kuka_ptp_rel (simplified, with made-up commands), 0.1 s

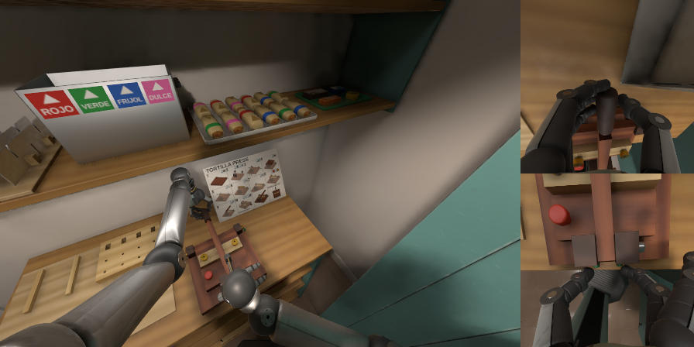R joints 11 11 -71 115 22 -95 111, 332 86 115, 26 16 -95, 50 -86 0, 40, tips 0 -29 145, 23 102 129, 0 28 147, -23 102 129. L joints 40 0 17 54 4 -97 102, 663 278 101, -3 -21 -98, 49 -86 17, 28, tips 0 23 144, 23 -5 145, 0 -22 147, -23 -22 146. Torso joints 936. Base. Head 0 41. Camera 139 1 811, 75 0 -66, 0 -100 0

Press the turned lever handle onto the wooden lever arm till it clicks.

R: PTP_REL {A1 -0.09, A2 -0.20, A3 0.24, A4 -0.31, A5 -0.04, A6 0.15, A7 -0.23}
R: GRIP(39.7)
L: PTP_REL {A1 -0.21, A2 -0.09, A3 -0.04, A4 0.29, A5 0.04, A6 -0.07, A7 0.01}
L: GRIP(13.2)
